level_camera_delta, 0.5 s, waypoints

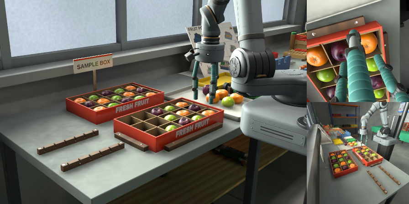R 201 403 1232, 0 100 -1, 96 0 -29, 65. Base. Camera 497, 0 33 95, 100 -1 0

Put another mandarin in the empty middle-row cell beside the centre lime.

R620502646501457501500
